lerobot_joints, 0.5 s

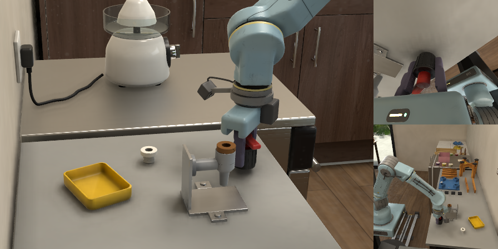R joints 40 30 35 109 -37 56 -150, 513 -113 31, 0 1 -100, -62 -78 0, 36. Torso joints 416. Camera 820 789 495, -20 -89 -41, -98 20 3
{"j1.pos": 40.1, "j2.pos": 29.9, "j3.pos": 34.9, "j4.pos": 109.1, "j5.pos": -36.8, "j6.pos": 56.2, "j7.pos": -150.4, "grip.pos": 51, "t1.pos": 416.4}

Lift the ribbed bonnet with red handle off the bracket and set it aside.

{"j1.pos": 39.5, "j2.pos": 30.7, "j3.pos": 34.3, "j4.pos": 109.9, "j5.pos": -37.3, "j6.pos": 54.0, "j7.pos": -148.7, "grip.pos": 0, "t1.pos": 416.2}
